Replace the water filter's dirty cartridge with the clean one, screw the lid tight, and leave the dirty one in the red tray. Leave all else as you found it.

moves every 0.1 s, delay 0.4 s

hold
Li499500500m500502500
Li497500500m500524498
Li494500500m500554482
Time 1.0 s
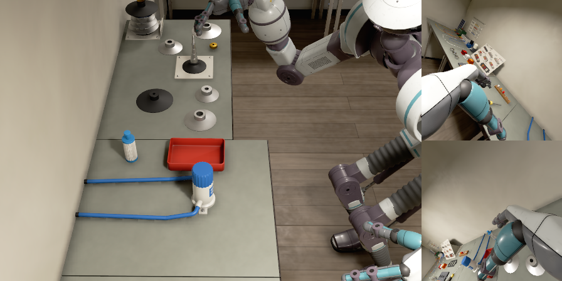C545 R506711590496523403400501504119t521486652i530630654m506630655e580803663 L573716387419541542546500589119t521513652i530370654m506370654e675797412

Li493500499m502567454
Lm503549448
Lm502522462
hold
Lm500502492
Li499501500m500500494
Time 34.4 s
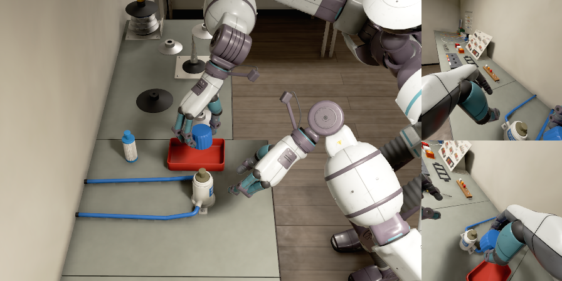C545 R491729491504600495416501446048t520523653i530592654m506592654e520677621 L513730451436573523534500594026t522474653i522409655m508445593e622750387

R500493553494502517500 L497503507
R499495547494502518500
R498496540494502518500
R496498534494502518500
R495498530494502518500
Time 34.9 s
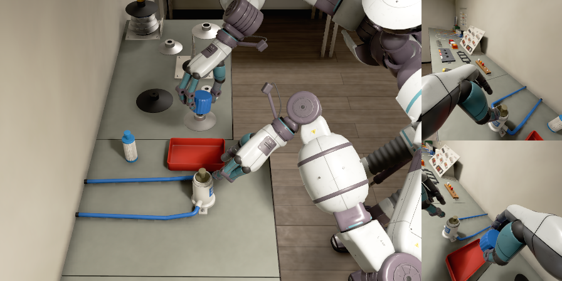C545 R491723520485598485416479449048t522524653i530592655m506591654e531680654 L505736467436573524536500593026t522474653i522409655m508445593e603758398

R495499526494501518500e520524529
R494499522494501518500e518522524
R494500516495501516500
R495501510496501512500
R496501505497501507500
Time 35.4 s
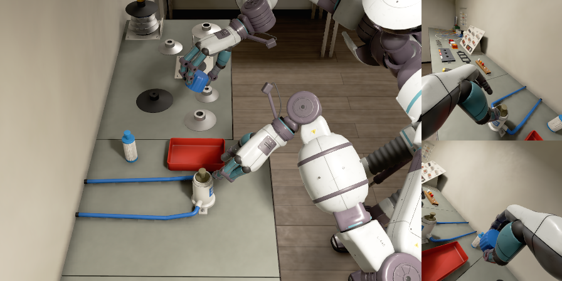C545 R488721539453585476427447456048t522524653i530592655m506591654e544692678 L505736467436573525536500593026t522474653i522409655m508445593e602758398

L500500499
R499500500
hold
Lt500499500
L494507503t500496500i500504500
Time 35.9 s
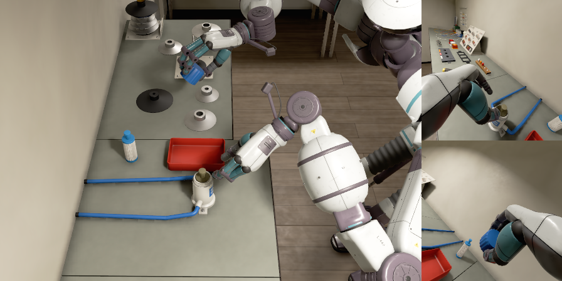C545 R485720545436571471440430462048t522524653i530592655m506591654e550701687 L505736467436573524536500593026t522474653i522409655m508445593e602758398

L486515506499501500500t500495500
L479523509t499500500i500501500
L476526510t500497500i500503500m500500499
L479523509t500499500i500502500m500501500e493510509
L485516506m500500499
L493508503500500500500t500501500m500500501
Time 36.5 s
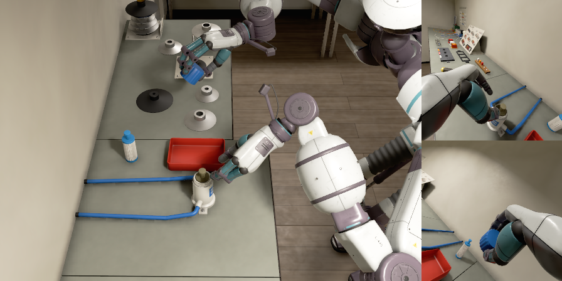C545 R485720545436571471440430462048t522524653i530592655m506591654e550702687 L503739468436573524536500593022t522471653i522412655m508445593e601760399

L498504501t500499500i500502500
Lt500495499i501505499m500500498
Lt500501500i499500500m500500499
Lt500498500i500502500m500500501
Lt499496501i500504501m500500502
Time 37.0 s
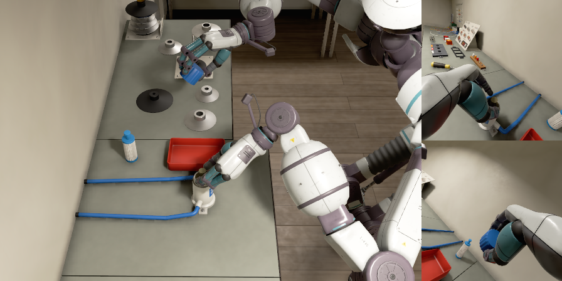C545 R484720545436571471440430462048t522524653i530592655m506591654e550702687 L494749471437573524536500593020t522470653i523414655m509446592e598764403

Lt500491500i501509500
Lt500489500i502511500
Lt500490500i501506500
Lt500497500i501505500
Lt500500499i500503499m500500499
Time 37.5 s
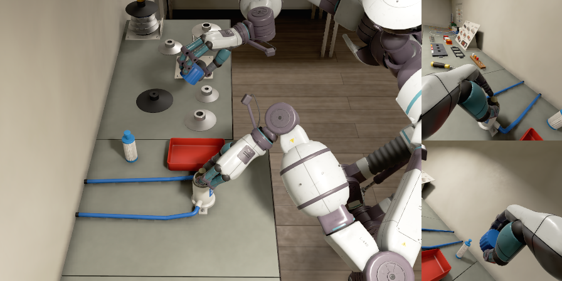C545 R485720545436571471440430462048t522524653i530592655m506591654e550702687 L494749471437573525536500593013t521466653i523418655m509446593e598764403

Lt501497498i501507498m500500497
Lt501493497i501507497m500501496
Lm500500496
Lt501491498i501506498m500500496
Lm500500496
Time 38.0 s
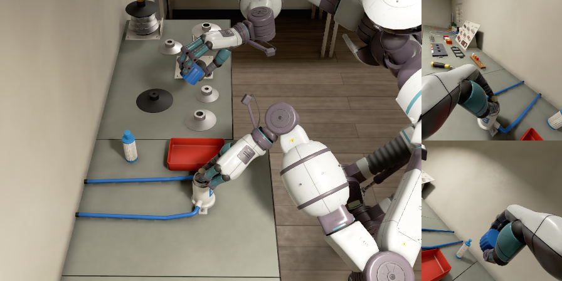C545 R484720545436571471440430462048t522524653i530592655m506591654e550702687 L494749471437573525536500593004t521460653i524426655m509446593e598764403

Lm500500496
Lm500500496
hold
L500495500i501507498m500500496
L500488500
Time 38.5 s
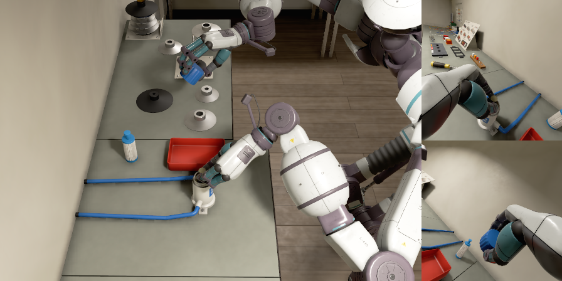C545 R484720545436571471440430462048t522524653i530592655m506591654e550702687 L494749472437573525537500593002t522459653i524427654m509446586e598764403

L500478500
L500471500m500499498e487486501
L500466500e484483502
L501465500e483482503
L500465500e483483503
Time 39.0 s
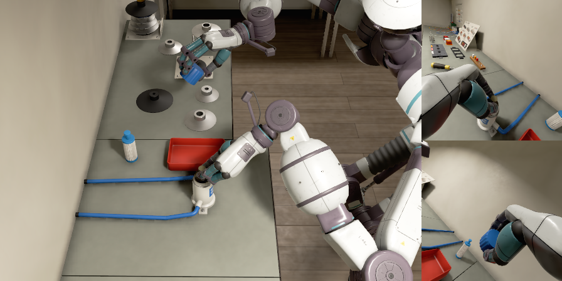C545 R484720545436571471440430462048t522524653i530592655m506591654e550702687 L494746472437573525537500593002t522459653i524427654m509446581e597764403

L500465500e485477500
L499472509500502500500e489469495
L497482521500506500500e491464495
L495494535500508500500e486476503
L494504545500508500500e480481511
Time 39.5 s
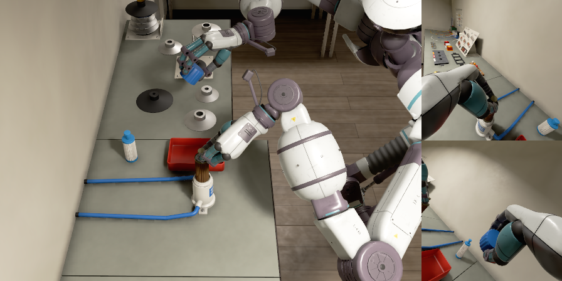C545 R484720545436571471440430462048t522524653i530592655m506591654e550702687 L494728472437573525537500593002t521459653i524427654m509445579e589756405

L494512551500507500500e477488515
L494515550500506500500e475498520
L494521549501507500500e477510524
L494524546501507500500e481515523
L496526535500507500500e490515516
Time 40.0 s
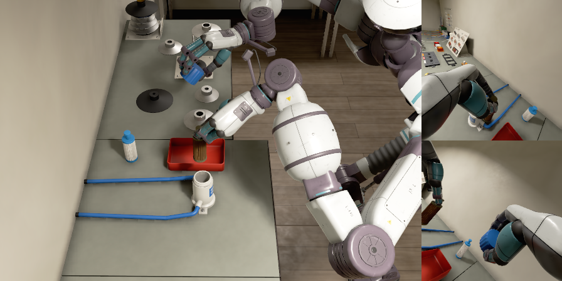C545 R485720545436571471440430462048t522524653i530592655m506591654e550702687 L492723488440574531546501589002t521459653i524427654m509445579e582742406

Rt503531492m501490498 L497524522500506500500e499515506
L499516509501504500500e504510500
L500507502501502500500
L501501500
hold
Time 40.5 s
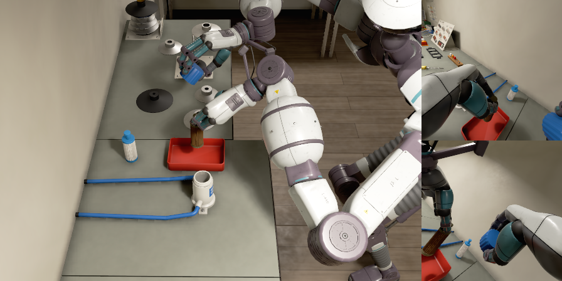C545 R484720545436571471440430462048t522524653i530592655m506591654e550702687 L489735510444574537556501583002t521459653i524427654m509445579e571745416

L500500500
L498503500t503492498m500499499
L495507500
L496512500
L498518500
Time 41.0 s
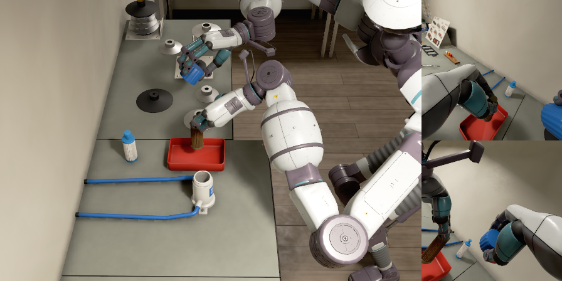C545 R485720545436571471440430462048t522524653i530592655m506592655e550702687 L489738512445573539558500581002t521459653i524427654m509445579e572748416

L500521500
L500522499e508510496
L500518499e506506496
L500514500t502493498i501505499
L500507501t500497499i500502499
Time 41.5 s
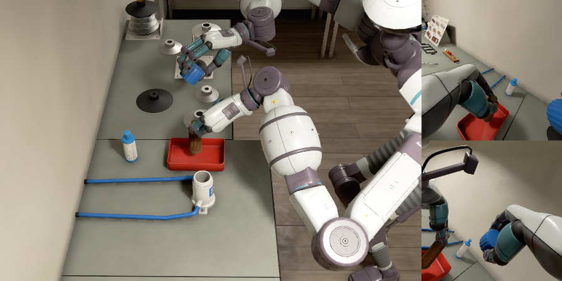C545 R484720545436571471440430462048t522524653i530592655m506592655e550702687 L487744512445574539558500581003t522459653i524427654m509444578e573751416

Lt500501500i500499500
hold
Lt500501500i500499500
Lt501501500i500499500
Lt500502500i499498500
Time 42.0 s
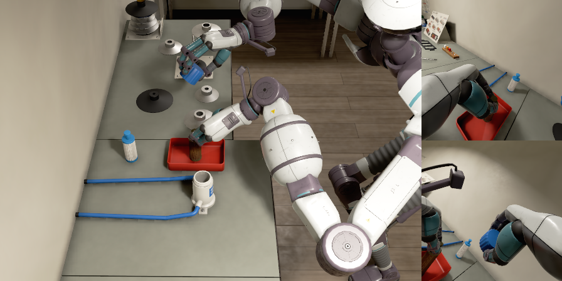C545 R484720545436571471440430462048t522524653i530592655m506592655e550702687 L487751512445573539558500582003t522459653i524427654m509444578e576755415

Lt500506500i499493500m500500502
Lt500509500i498487500m500499505
Li498486500m500501506
Lt500504500i499491500m500502509
Li500499500m500501506
Li500503500m500500507
Lm500500503
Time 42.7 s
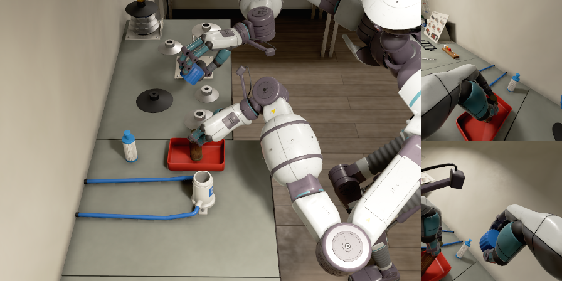C545 R485720545436571471440430462048t522524653i530592655m506592655e550702687 L487751512445573539558500581013t522465653i523420654m509444580e576755415

Lm500500503
hold
Lm500500502
hold
hold
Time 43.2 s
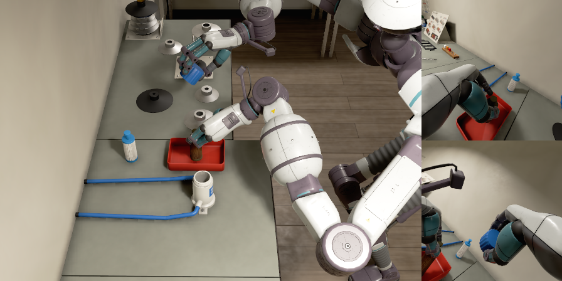C545 R485720545436571471440430462048t522524653i530592655m506592655e550702687 L487751512445573539558500581019t522469653i522414654m509445591e576755415

hold
hold
hold
hold
hold
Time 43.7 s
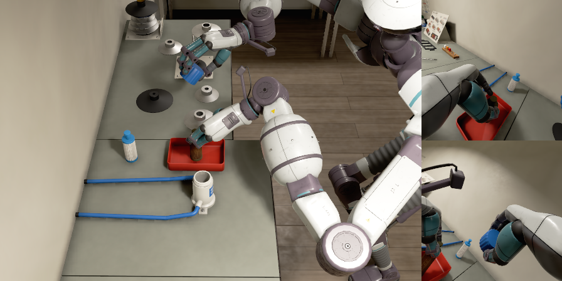C545 R485720545436571471440430462048t522524653i530592655m506592655e550702687 L487751512445573539558500581019t522469653i522414654m509445593e576755415

L503490496t500504500i500497500
L503479492t500505500i500495500
L492471489500499501500e497484496
L478472488501499501500i499498500e494483499
L465478489e491487503
L459488492501500501500e490493507
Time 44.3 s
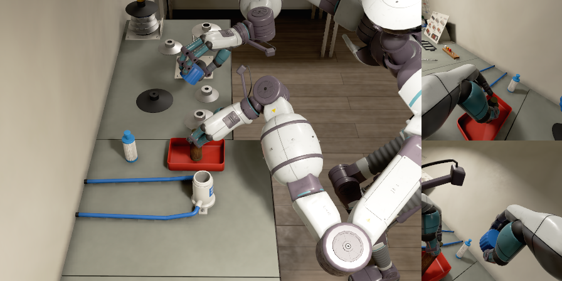C545 R484720545436571471440430462048t522524653i530592655m506592655e550702687 L488749511445573539558500581021t522471653i522413654m509445593e576754415

L455494494501499502500e489496509
L455497494e488497511
L455501494500499502500e488499512
L456504495501499503500e489501513
L464505495e492502510
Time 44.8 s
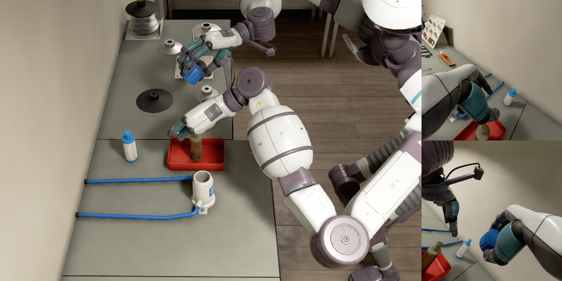C545 R484720545436571471440430462048t522524653i530592655m506592655e550702687 L473738506444572540557499582026t522474653i522410654m509445593e572748416

L475505496501499502500e495502507
L487503497
hold
L500500500
hold
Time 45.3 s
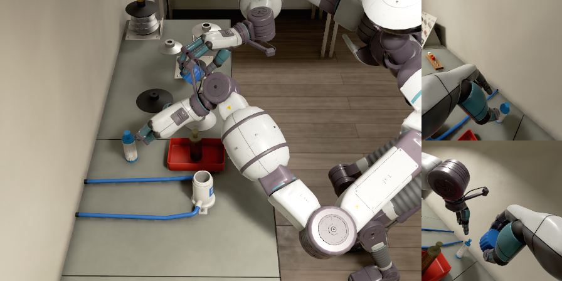C545 R484720545436571471440430462048t522524653i530592655m506592655e550702687 L452739503442570540556500583026t522474653i522410654m509445593e566747422

L499501502t500498500i500501500
L492508508t500496500i501504500
L485517516t500496500
L479524520t500501500i500501500
L477527520500499501500t500497500i500502500m500500499e488509520
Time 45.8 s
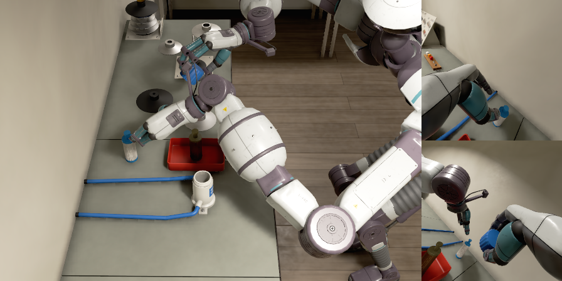C545 R485720545436571471440430462048t522524653i530592655m506592655e550702687 L450739503440570540556500583026t522474653i522410654m509445593e566747423

L481522514t499500500i499500500m499500500
L488514509t500499500
L494507503t500496499i500504499m500500498
Lt500501500i500499500m501500500
Lt500498500i500502500m500500499
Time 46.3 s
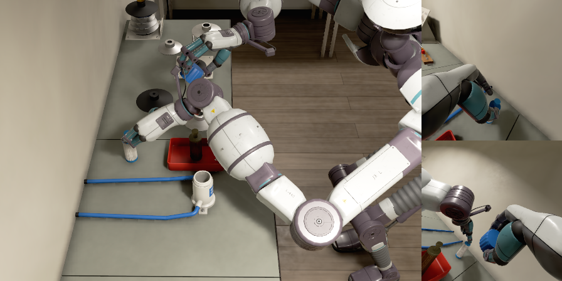C545 R484720545436571471440430462048t522524653i530592655m506592655e550702687 L441749511440569540555500583021t522471653i523413654m509445593e561751430

Lt500501501i500498501m500500501
Lt500497501i500503501
Lt500494500i501506500
Lt500490500i501510500
Lt500489500i501511500
Lt500499500i500501500
Lt500495499i501505499m500500499
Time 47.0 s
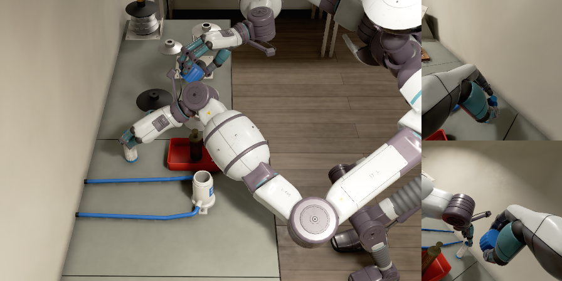C545 R484720545436571471440430462048t522524653i530592655m506592655e550702687 L438752513440569540555500583019t521469653i523414655m509445592e560752433

Lt500495498i501506498m500501496
Lt500496499i500505499
Li500503499m500500496
Lm500500496
hold
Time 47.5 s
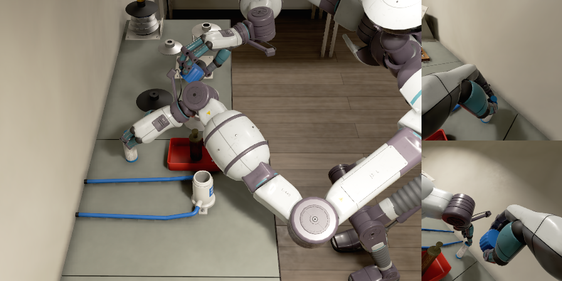C545 R484720545436571471440430462048t522524653i530592655m506592655e550702687 L438752513440569540555500584005t521460653i524423655m509445592e560752433

Lt501497499m500500497
L501498500t501497499
L504490498500499500500
L509480494500497500500i500503499m500500499
L520472487500496499500e503487489
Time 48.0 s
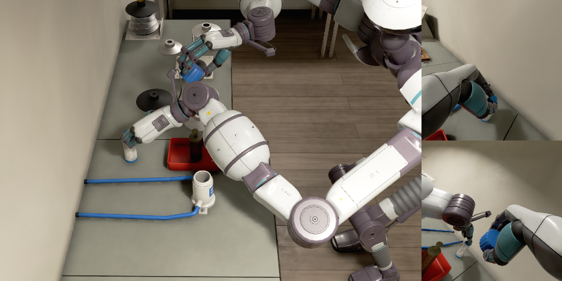C545 R484720545436571471440430462048t522524653i530592655m506592655e550702687 L438752513440569540555500584002t521459653i524426654m509446586e560752433

L530469480500496499500t501496499i501504499m500500499e509486480
L536470474500496500500t501495499m500499498e515488475
L539474471500497500500t501494499i501505499m500499497e518490473
L540478470499497499500i501506499m500499497e521491472
L540480470499497499500t501493498m500500497e522492473
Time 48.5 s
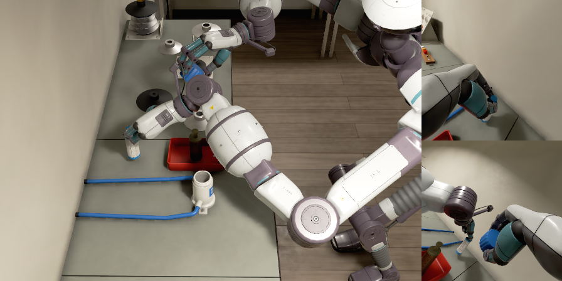C545 R484720545436571471440430462048t522524653i530592655m506592655e550702687 L442745510438569538552500585002t522458653i524426654m509446584e560750431

L541482471500497499500i501507498m500500498e524492473
L542484470500497499500e526493472
L542485469500497499500e528493472
L542486468500497499500e529494473
L543489468500496500500e532494473
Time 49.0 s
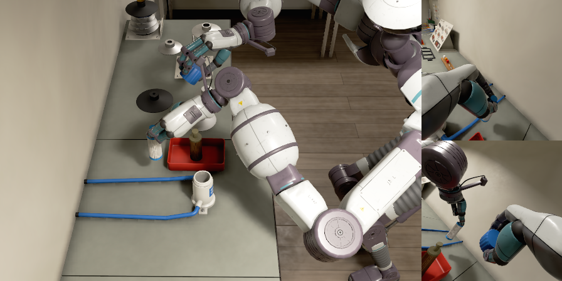C545 R484720545436571471440430462048t522524653i530592655m506592655e550702687 L462732495436569533547501588002t522458653i524426655m509444580e570745417

L541493470500495500500e532495475
L533499477500495499500e526497481
L522505484500496499500
L510505493
hold
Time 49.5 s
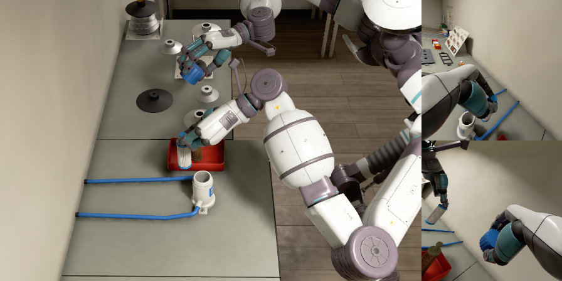C545 R484720545436571471440430462048t522524653i530592655m506592655e550702687 L484724479434569530541500591002t521458653i524427654m509444579e585742403

L500501500
hold
hold
hold
L500502500501499500500
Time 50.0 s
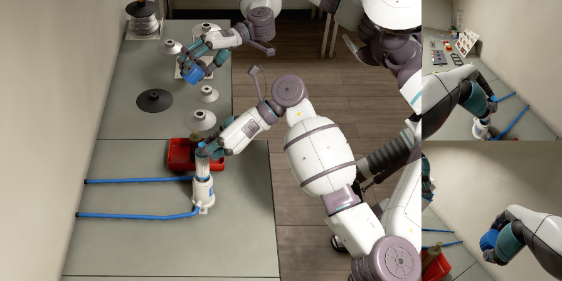C545 R484720545436571471440430462048t522524653i530592655m506592655e550702687 L494725472432569526536500593002t521458653i524427654m509444579e593741397

L500504500502499499500
L500507500
L500509499
L500511500
L500510500
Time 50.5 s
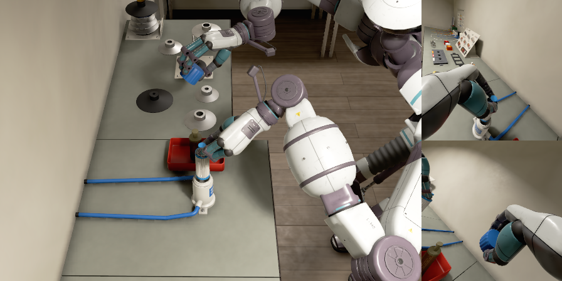C545 R485720545436571471440430462048t522524653i530592655m506592655e550702687 L494725472432569526536499593002t521458653i524427654m509444579e594742397

L500508500500501500500t502492498m500500499
hold
L499507500500500499500
hold
hold
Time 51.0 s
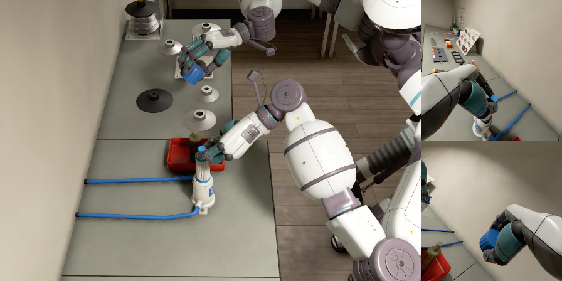C545 R485720545436571471440430462048t522524653i530592655m506592655e550702687 L494728471432569527535499594002t522458653i525427654m509444579e595744397

L500503500
L500498500
L499492500e497493499
L499488500
L500489500
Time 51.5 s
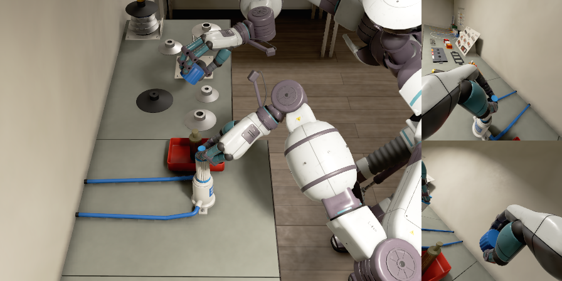C545 R485720546436571471440430462048t522524653i530592655m506592655e550702687 L494728471432568527536499593002t522458653i525427654m509445579e595744397

hold
hold
hold
L500503499501500502500
L500505499501500503500
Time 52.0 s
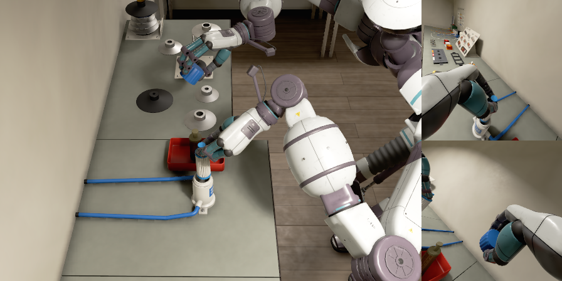C545 R485720545436571471440430462048t522524653i530592655m506592655e550702687 L494725472433569527536499593002t522458653i525427654m509445578e594742397

L500508499
L500509499
L500511500
Rt504531492i498480495 L500511500
L500509500
hold
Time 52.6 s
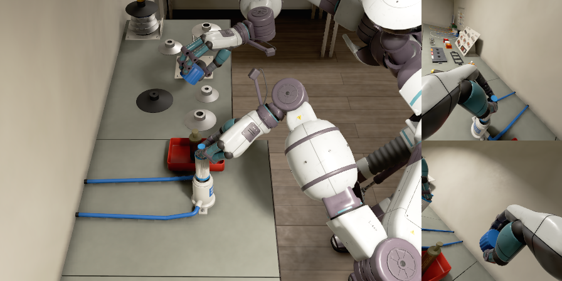C545 R485720545436571471440430462048t522524653i530592655m506592655e550702687 L494726471431567527536499593002t522458653i525427654m509445578e595743397

hold
L499503500
L499498500t501491498i499504499
L499493500
L500488500e496491500
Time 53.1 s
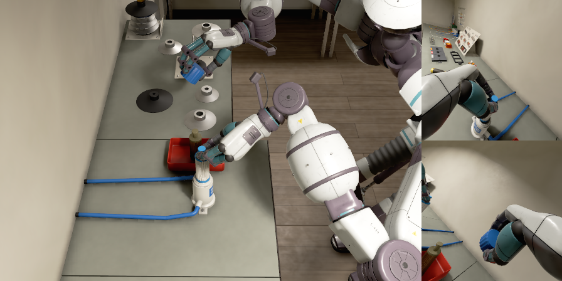C545 R485720546436571471440430462048t522524653i529593654m506591655e550702687 L494729471430566527536500593002t523458653i526428654m509445578e597745396

L500490500
L500495500
hold
hold
Rt502531492m501491498 L501502500500500502500
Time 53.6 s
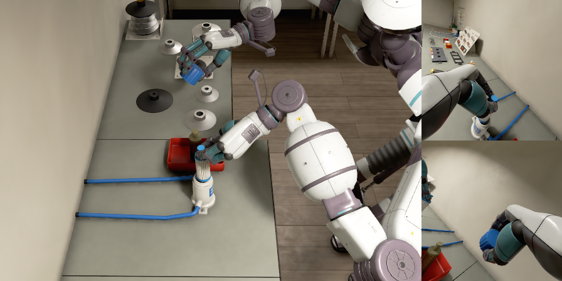C545 R484720545436571471440430462048t522524653i529593654m506591655e550702687 L494726471431567527536499593001t522458653i524427654m509445578e595743397

L502504501500500504500
L501507501500500504500
L500509500
L500511500
L500511500
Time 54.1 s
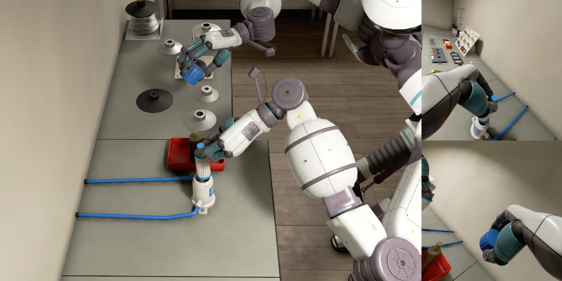C545 R484720545436571471440430462048t522524653i529593654m506591655e550702687 L494725471430566527536499593001t522457653i524427654m509445578e595743397

hold
L499508500
hold
hold
L499503500
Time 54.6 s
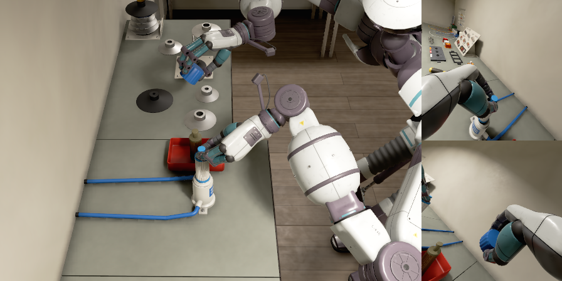C545 R485720545436571471440430462048t522524653i529593654m506592655e550702687 L494728471427563527536501593001t523458653i524428654m509445578e598746396

L499498500
L499493500
Rt501530492 L500488500e495491500
L501490500
L501495500
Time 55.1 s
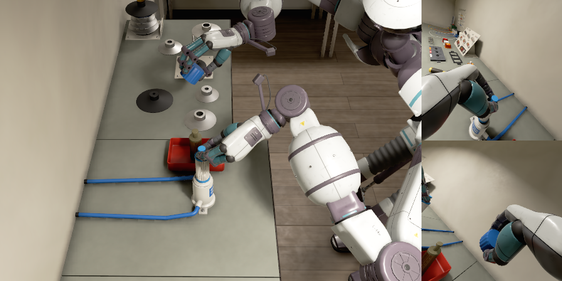C545 R485720546436571471440430462048t522524653i529593654m506592655e550702687 L494728471427563527536501593001t523458653i525428654m509445578e598746396

hold
hold
L499502500500500501500
L500504501500500502500
L500507501
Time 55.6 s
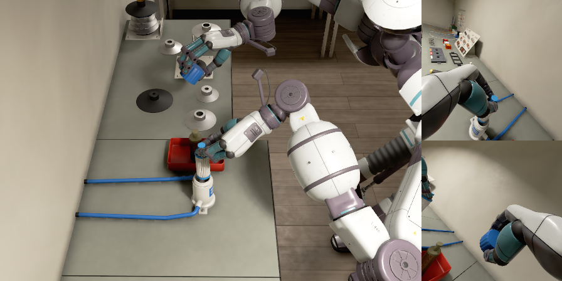C545 R485720545436571471440430462048t521524653i529592654m506592655e550702687 L494725471428564527536500593001t522458653i524427654m509445578e596743396

L500509500
L500510500
L500510500
L500508500
hold
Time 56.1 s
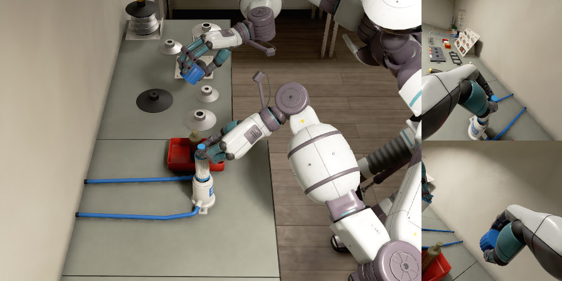C545 R485720545436571471440430462048t520524653i529592654m506592655e550702687 L494727472427563527536501593001t522458653i524427654m509445578e597745396

hold
L499503500
L499498499
L499492500
Rt504531493m501490498 L500488500e496492500
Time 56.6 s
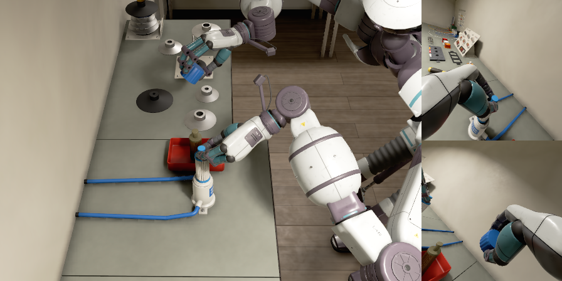C545 R485720546436571471440430462048t520524653i529592654m506592655e550702687 L494729472426562527536502593001t523458653i525428654m509445578e599746396

L500490500
hold
L500500500
hold
L500501500501500500500
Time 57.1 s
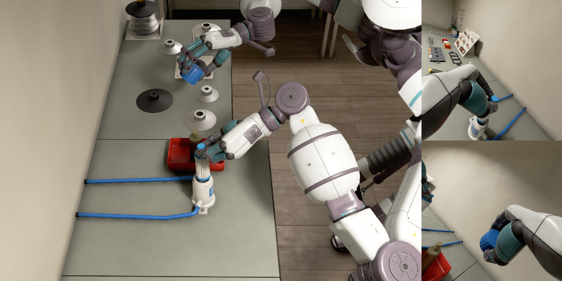C545 R484720545436571471440430462048t521524653i529592654m506592655e550702687 L494725472427563527536501593001t522458653i524427654m509445578e597745396

L501503500502500502500
L502505500504500504500
hold
hold
hold
